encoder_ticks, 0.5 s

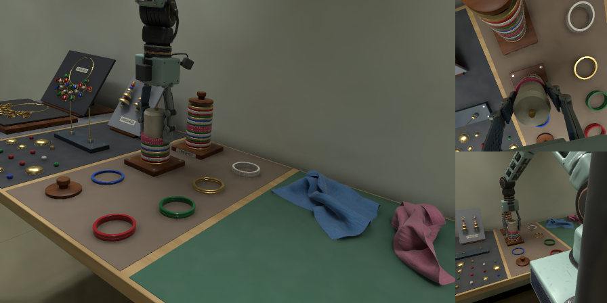R joints 4 49 21 82 -21 52 25, 602 97 91, 0 -1 -100, -3 -100 1, 71. Torso joints 375. Base. Camera 14 -524 355, 78 53 -34, 59 -80 9
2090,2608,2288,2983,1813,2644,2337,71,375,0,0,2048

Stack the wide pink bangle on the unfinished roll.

2090,2607,2288,2983,1813,2644,2336,90,375,0,0,2048
